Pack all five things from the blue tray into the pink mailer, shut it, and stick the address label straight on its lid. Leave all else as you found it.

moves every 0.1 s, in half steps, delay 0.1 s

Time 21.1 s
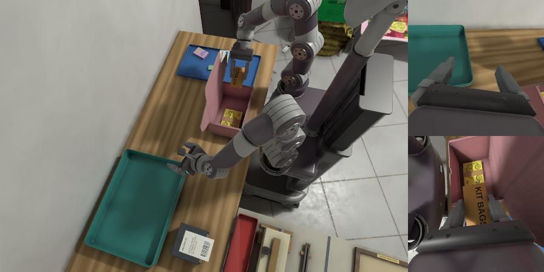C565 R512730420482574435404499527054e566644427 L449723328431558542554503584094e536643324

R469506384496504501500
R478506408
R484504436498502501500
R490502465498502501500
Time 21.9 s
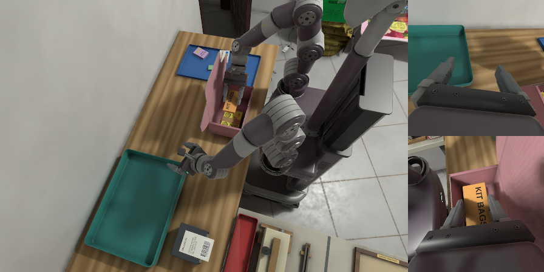C565 R504732392480573435405500530054e567644421 L449723328431558543554503584094e536643324

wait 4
R501500502
hold
hold
hold
R500526494
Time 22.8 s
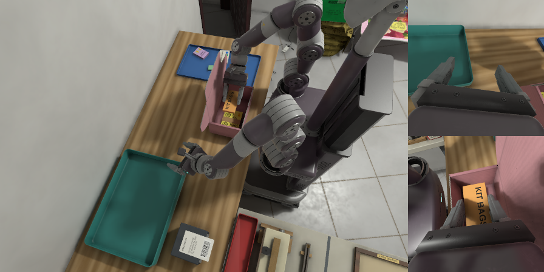C565 R504732392480573435405500530054e567644421 L449723328431558543554503584094e536643324

R497554486
R495574479e433516502
R494582477e422524500
R498574482e428526500
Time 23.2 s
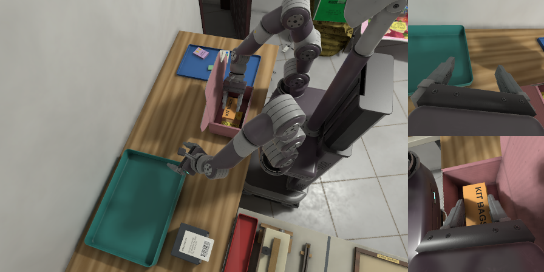C565 R503744388480573435404500530054e558646422 L449723328431558542554503584094e536643324

R500558489
R501544496
R502534499
R503520501
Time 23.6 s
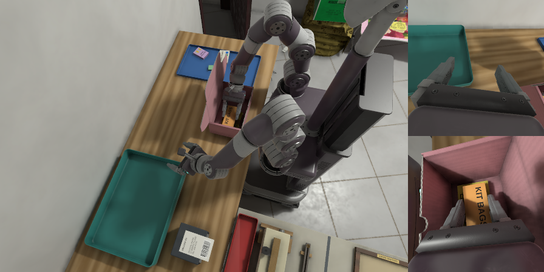C565 R502756386480573435404500530054e545652422 L449723328431558543554503584094e536643324

hold
hold
hold
R501502502502500499513
hold
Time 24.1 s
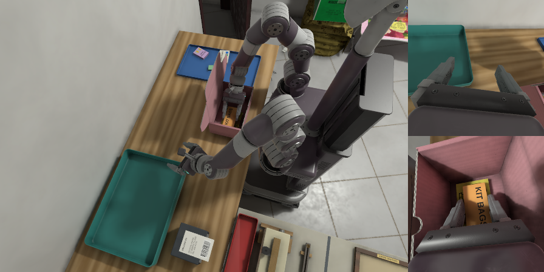C565 R502758386480573435405500530054e543653422 L449723328431558543554503584094e536643324

hold
hold
R503480501
R504448505
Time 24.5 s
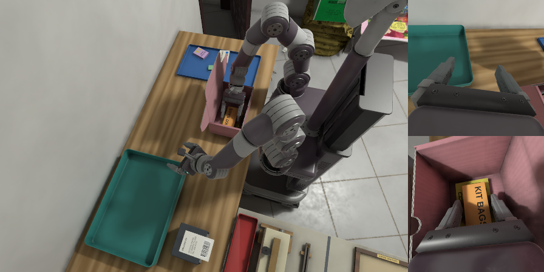C565 R502758386480573435405500530067e543653422 L449723328431558543554503584094e536643324

R507414519498500501500
R511394538
R522406569498498501506
R533434599498496501500
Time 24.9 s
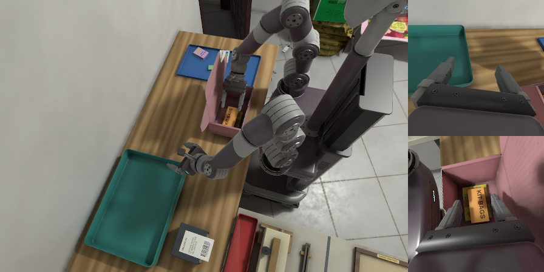C565 R504739392479573435405499530067e558646423 L449723328431558543554502584094e536643324

R538466618497494499500
R538486625497492499500
R538496626497490499500
R538498626497490499500
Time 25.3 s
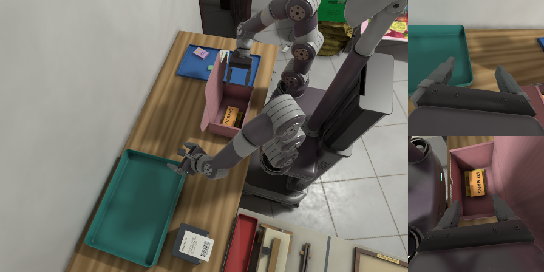C565 R512733417481571432403499526073e564644427 L449723328431558543554502584094e536643324

R531502629497492499500
R519508631497492499500
R504514630498492501500
R487520630498494501500
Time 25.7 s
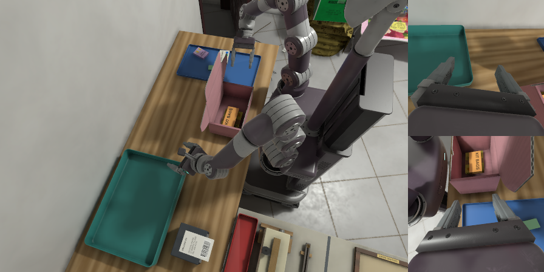C565 R518733445485569430402500520073e559648442 L449723328431558543554503584094e536643324

R470526625500494500500
R456532622500496500500
R444536613500496500500
R436538607
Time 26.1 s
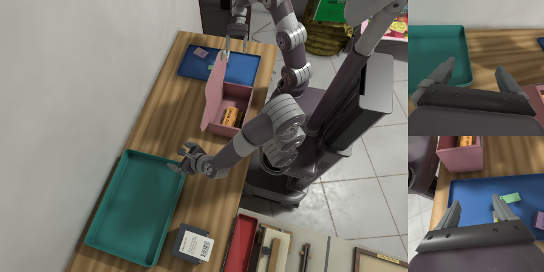C565 R511739472488568428401500516073e549660462 L449723328431558543554503584094e536643324

R441534591
R454526569501500502500
R472516542
R488506519
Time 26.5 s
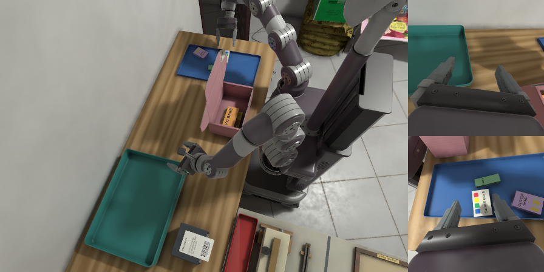C565 R500745489489568428401500515073e540679477 L449723328431558542554503584094e536643324

hold
R500498500500500500500
hold
hold
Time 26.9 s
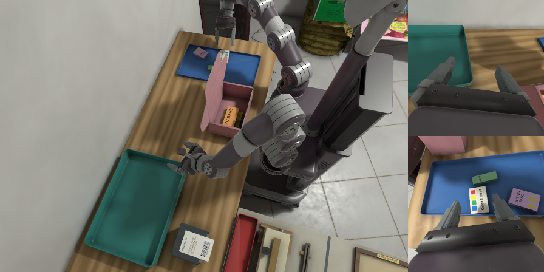C565 R499746491489568428401500515073e539683479 L449723328431558542554503584094e536643324

hold
R501498497
hold
R498510488500502500500
R496530470500504500500
R492544460500504500492
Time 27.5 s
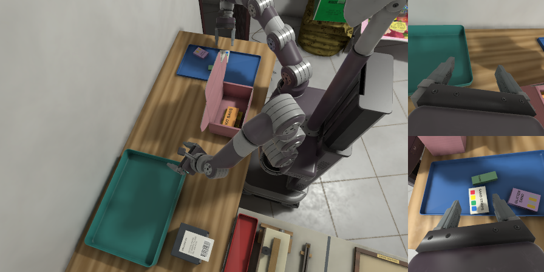C565 R498747490489568428401500515073e539683479 L449723328431558542554503584094e536643324

R494546464500504500500
R496542476
R500538487
R502528493
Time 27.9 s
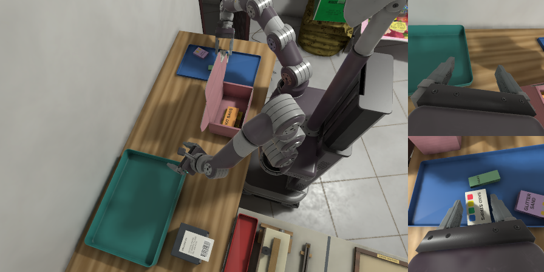C565 R496757483487568428402500518065e537682477 L449723328431558542554503584094e536643324

hold
hold
hold
R502498499502500499487
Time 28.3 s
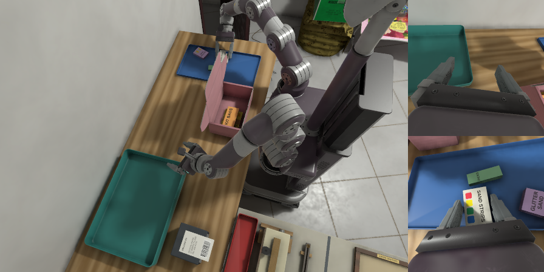C565 R497760482487568428402500518065e537684477 L449723328431558542554503584094e536643324

hold
hold
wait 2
R499498498501500502497
hold
